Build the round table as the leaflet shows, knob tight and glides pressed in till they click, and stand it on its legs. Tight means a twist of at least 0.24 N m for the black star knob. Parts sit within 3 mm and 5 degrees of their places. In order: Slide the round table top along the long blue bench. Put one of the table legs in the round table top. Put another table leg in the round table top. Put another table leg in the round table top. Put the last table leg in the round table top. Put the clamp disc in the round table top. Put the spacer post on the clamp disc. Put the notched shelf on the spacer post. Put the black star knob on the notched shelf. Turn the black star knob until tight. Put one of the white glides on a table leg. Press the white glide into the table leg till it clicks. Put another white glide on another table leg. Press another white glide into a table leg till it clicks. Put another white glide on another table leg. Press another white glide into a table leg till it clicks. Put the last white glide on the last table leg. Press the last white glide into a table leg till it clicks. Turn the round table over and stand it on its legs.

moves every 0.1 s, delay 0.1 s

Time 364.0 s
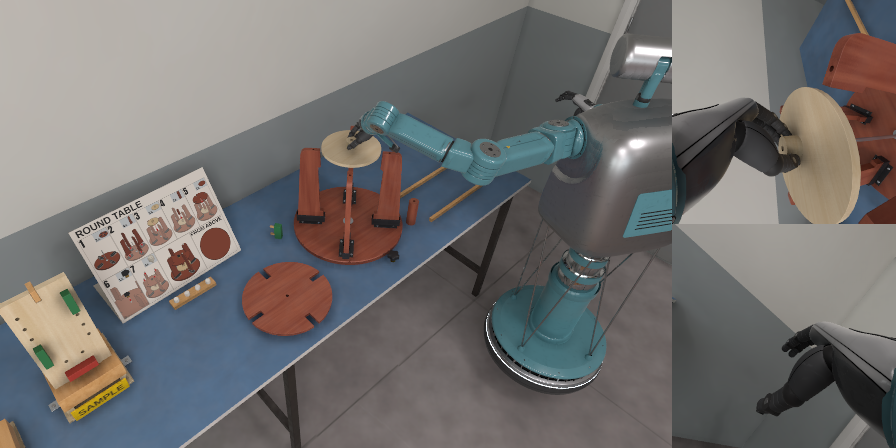C544 R742768702465574557468433567084t515497624i521596626m504596625e798769597 L518716565445582516476503403024t515474624i521434625m504435625e599690507

L500509500t503480494
L500514500
L500520499e502510496
L500525499
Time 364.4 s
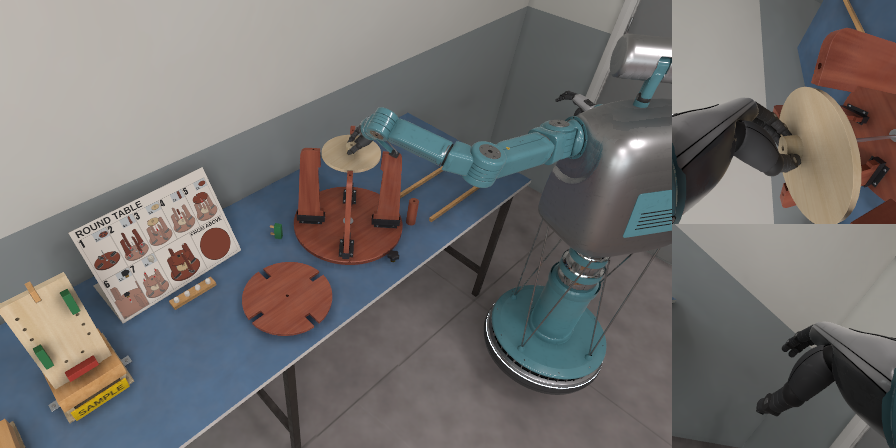C544 R742768702465574557468433567084t515497624i521596626m504596625e798769597 L518722564445582516477503403025t516474624i521434625m504435625e599692506

L500528500
L501528500
L501526500
L501519500
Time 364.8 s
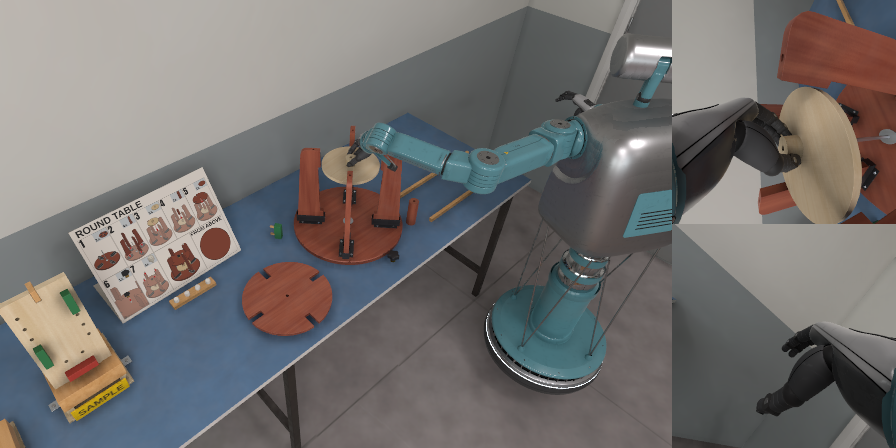C544 R742768702465574557468433567084t515497624i521596626m504596625e798769597 L518734565445582516477503403024t516474624i521434625m504435625e600696505

L500512500
L500506500500500499500
hold
hold
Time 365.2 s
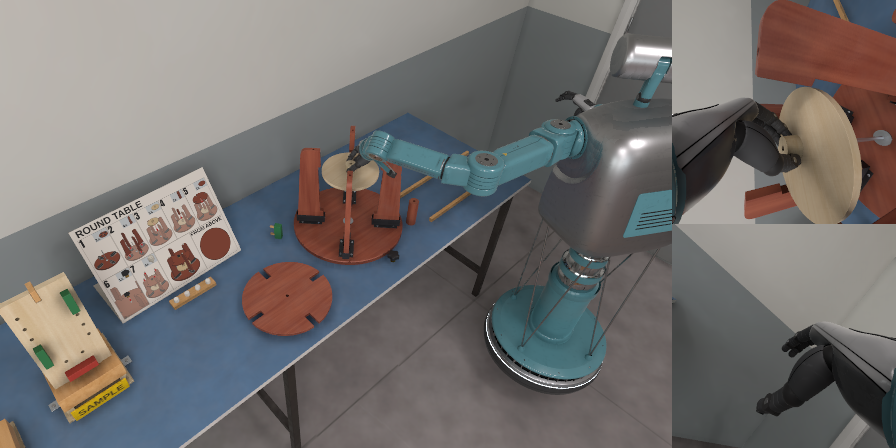C544 R742768702465574557468433567084t515497624i521596626m504596625e798769597 L518737565445582516477503403024t516474624i521434625m504435625e600697505

hold
L501500500
L501502500499500501500
L500504500
L500505500
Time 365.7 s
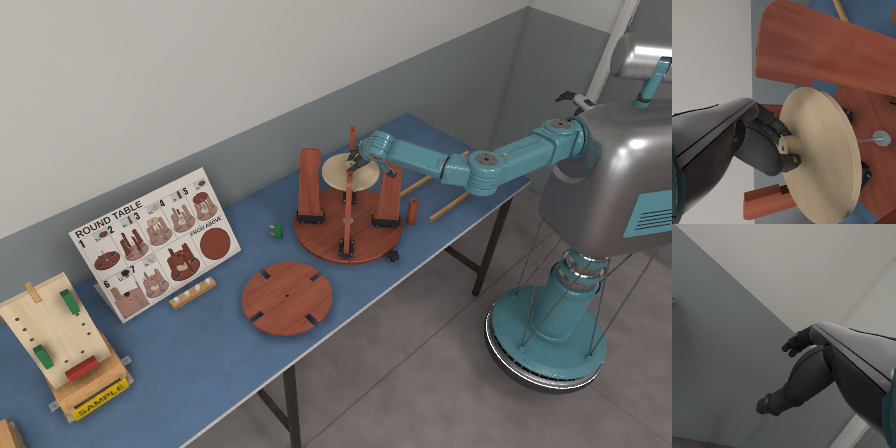C544 R742768702465574557468433567084t515497624i521596626m504596625e798769597 L518738565445582515477502403024t516474624i521434625m504435625e600697505

L500505500
L501504500
L501504499t501480494
L500505500
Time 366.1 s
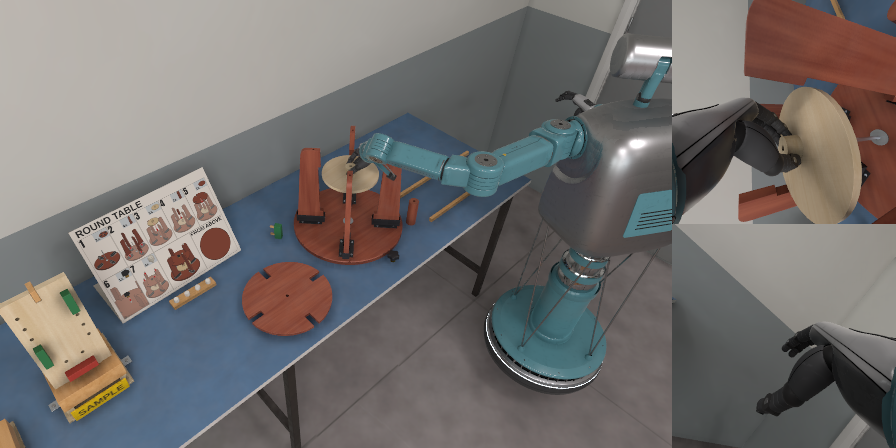C544 R742768702465574557468433567084t515497624i521596626m504596625e798769597 L518740565445582515477502403024t516474624i521434625m504435625e600697505

L500505500
L500504500
L500504500
L500504500
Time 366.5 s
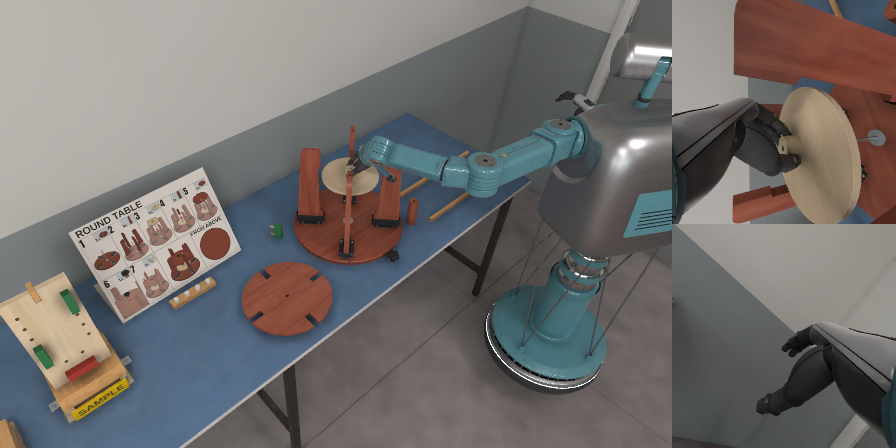C544 R742768702465574557468433567084t515497624i521596626m504596625e798769597 L518742565445582515477502403024t515474624i521434625m504435625e600698505

L500505500
L501505500
L501504500
hold
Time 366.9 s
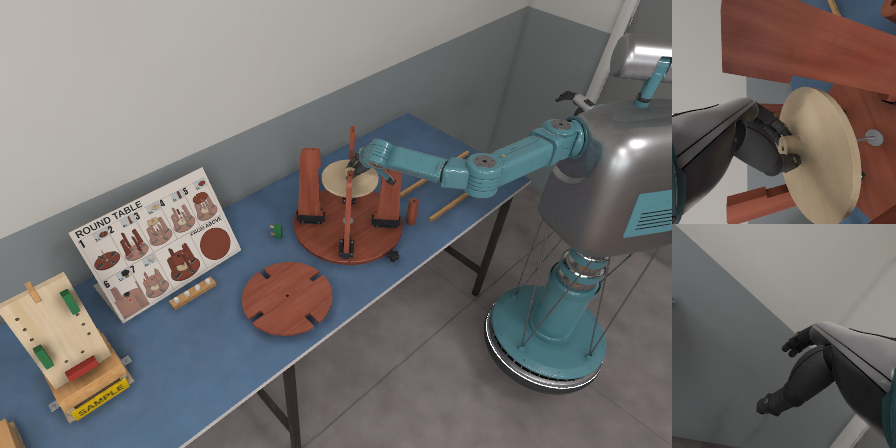C544 R742768702465574557468433567084t515497624i521596626m504596625e798769597 L518744565445582515477502403024t515474624i521434625m504435625e600699505

hold
hold
L500503500
L499509499
L499517500500500499500
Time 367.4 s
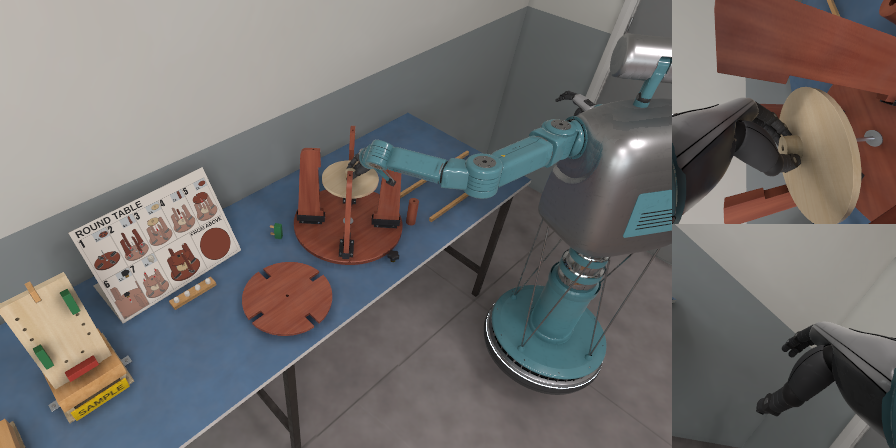C544 R742768702465574557468433567084t515497624i521596626m504596625e798769597 L518745565445582515477502403024t515474624i521434625m504435625e600699505

L500523500e498511503
L501526500e499513502
L500526500
L500526500
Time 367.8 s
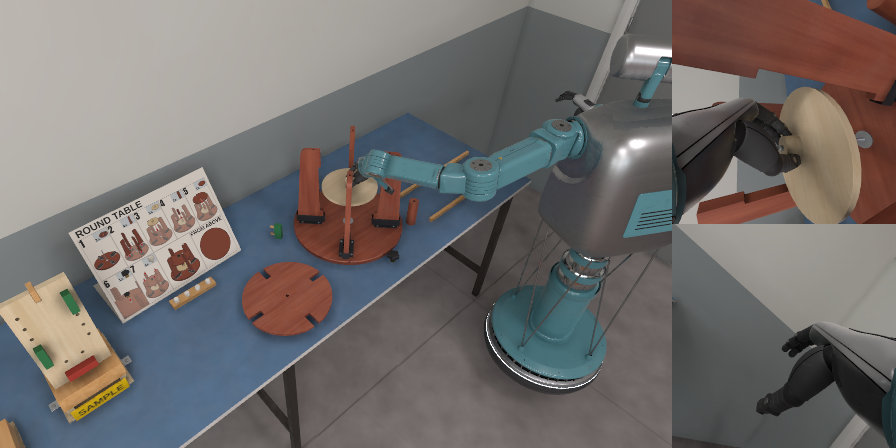C544 R742768702465574557468433567084t515497624i521596626m504596625e798769597 L518754564446582515477502403024t515474624i521434625m504435625e599703506

L500526501
L501526500
L501526500
L500526500
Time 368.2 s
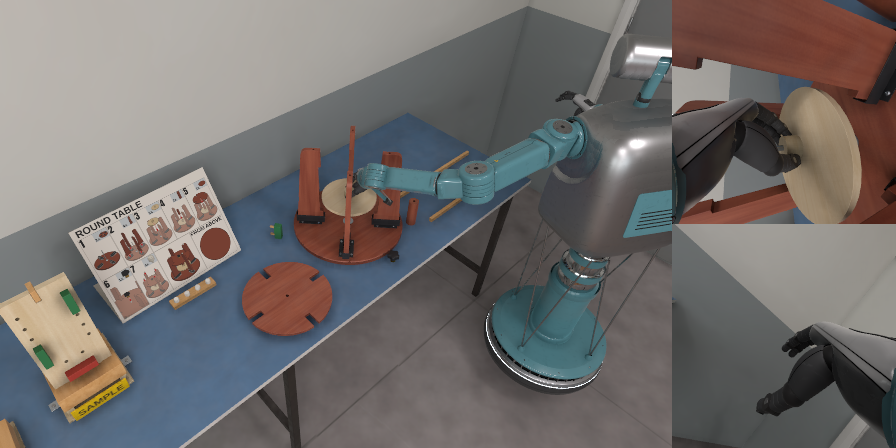C544 R742768702465574557468433567084t515497624i521596626m504596625e798769597 L518767565445582515477502403024t515474624i521434625m504435625e598708508

L500525500
L500519500
L500512500
L500508500
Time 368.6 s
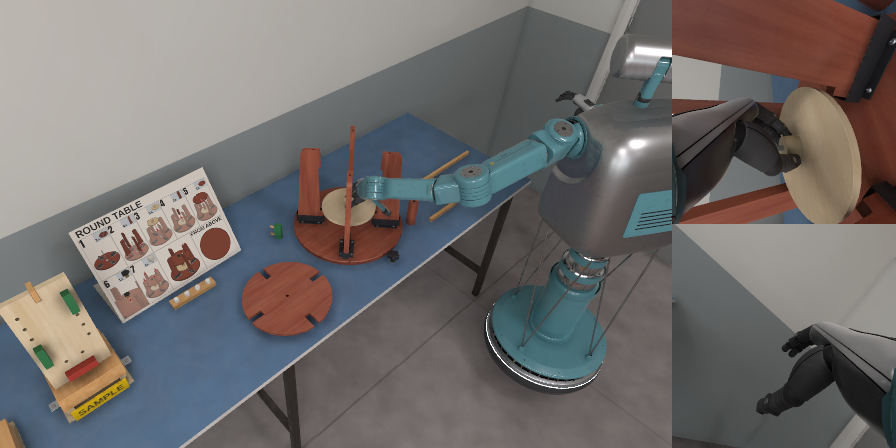C544 R742768702465574557468433567084t515497624i521596626m504596625e798769597 L518776565445582515477502403024t515474624i521434625m504435625e597712510

L501507500
hold
hold
hold
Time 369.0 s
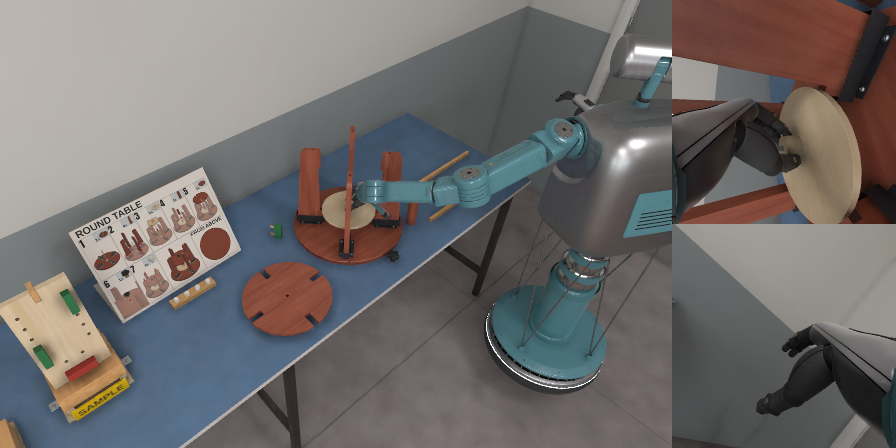C544 R742768702465574557468433567084t515497624i521596626m504596625e798769597 L518779565445582515477502403024t515474624i521434625m504435625e597713511

L500500500t500490498i499508498m501503499
Lt499500500i500501500m500501500
Lt500501500i500499500m500499500
Lt500501500i500498500m500498500
Lt500501500i500498500m500497500
Lt500502500i500497500m500497500
Lt500508500i500492500m500491500
Lt500508500i500491500m500490500
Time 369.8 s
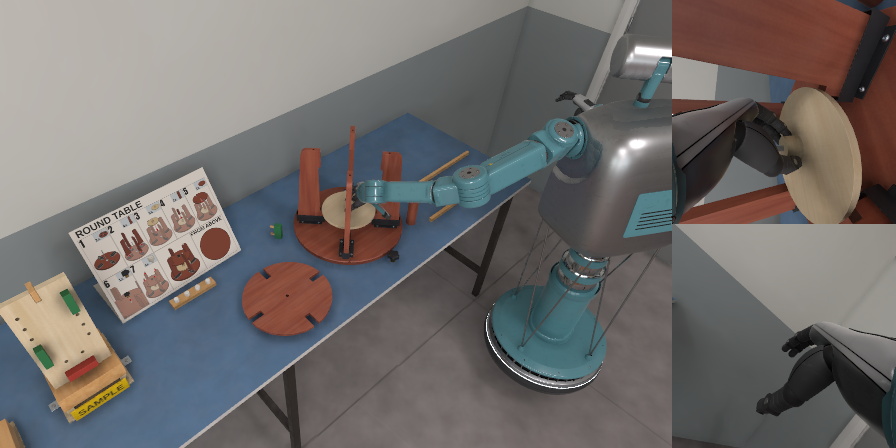C544 R742768702465574557468433567084t515497624i521596626m504596625e798769597 L518779565445582515477502403032t515478624i521430626m504431625e597713511

hold
hold
hold
hold
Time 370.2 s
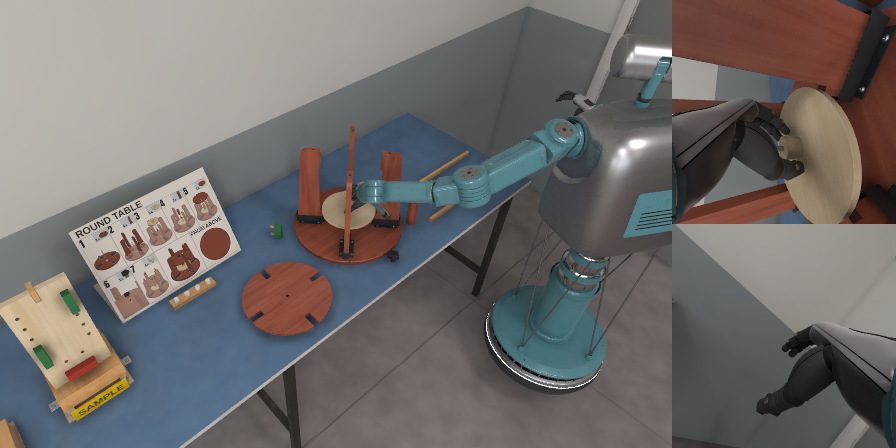C544 R742768702465574557468433567084t515497624i521596626m504596625e798769597 L518779565445582515477502403048t515485624i521421626m504422625e597713511

L500496500e502501498
L500488500
L500475500
L500461500
L500451500
